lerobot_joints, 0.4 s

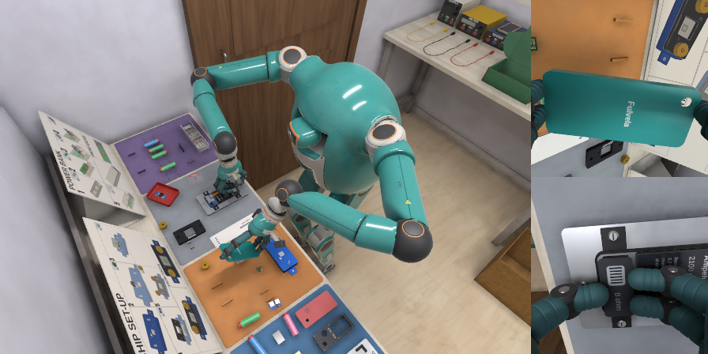R joints 87 47 -76 111 83 -83 82, 401 -75 17, -2 1 -100, 100 1 -2, 14, tips 0 -17 129, 12 14 130, -12 15 130. L joints 86 77 -72 127 -125 69 83, 516 217 129, 61 -4 -79, 79 8 61, 120, tips 0 70 145, 12 -66 147, -12 -68 147. Torso joints 465. Base. Camera 691 628 1008, -33 -54 -78, -85 53 0
{"right_j1.pos": 87.0, "right_j2.pos": 46.6, "right_j3.pos": -76.1, "right_j4.pos": 111.0, "right_j5.pos": 82.9, "right_j6.pos": -83.2, "right_j7.pos": 81.9, "right_grip.pos": 11, "right_thumb_x.pos": 0.0, "right_thumb_y.pos": -16.8, "right_thumb_z.pos": 129.2, "right_index_x.pos": 11.5, "right_index_y.pos": 14.3, "right_index_z.pos": 130.1, "right_middle_x.pos": -11.5, "right_middle_y.pos": 15.1, "right_middle_z.pos": 129.9, "left_j1.pos": 86.3, "left_j2.pos": 77.2, "left_j3.pos": -72.5, "left_j4.pos": 127.5, "left_j5.pos": -125.3, "left_j6.pos": 69.1, "left_j7.pos": 83.4, "left_grip.pos": 95, "left_thumb_x.pos": 0.0, "left_thumb_y.pos": 69.6, "left_thumb_z.pos": 144.6, "left_index_x.pos": 11.5, "left_index_y.pos": -65.9, "left_index_z.pos": 147.1, "left_middle_x.pos": -11.5, "left_middle_y.pos": -68.1, "left_middle_z.pos": 147.0, "t1.pos": 465.3, "forward.pos": 0.0, "left.pos": 0.0, "turn_left.pos": 0.0}

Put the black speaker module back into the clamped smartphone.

{"right_j1.pos": 86.9, "right_j2.pos": 46.6, "right_j3.pos": -76.1, "right_j4.pos": 110.9, "right_j5.pos": 82.8, "right_j6.pos": -83.2, "right_j7.pos": 81.9, "right_grip.pos": 23, "right_thumb_x.pos": 0.0, "right_thumb_y.pos": -24.4, "right_thumb_z.pos": 131.0, "right_index_x.pos": 11.5, "right_index_y.pos": 21.9, "right_index_z.pos": 131.1, "right_middle_x.pos": -11.5, "right_middle_y.pos": 22.7, "right_middle_z.pos": 130.8, "left_j1.pos": 86.3, "left_j2.pos": 77.2, "left_j3.pos": -72.4, "left_j4.pos": 127.5, "left_j5.pos": -125.3, "left_j6.pos": 69.1, "left_j7.pos": 83.4, "left_grip.pos": 83, "left_thumb_x.pos": 0.0, "left_thumb_y.pos": 56.9, "left_thumb_z.pos": 147.6, "left_index_x.pos": 11.5, "left_index_y.pos": -55.3, "left_index_z.pos": 149.2, "left_middle_x.pos": -11.5, "left_middle_y.pos": -59.5, "left_middle_z.pos": 149.3, "t1.pos": 465.1, "forward.pos": 0.0, "left.pos": 0.2, "turn_left.pos": 0.0}
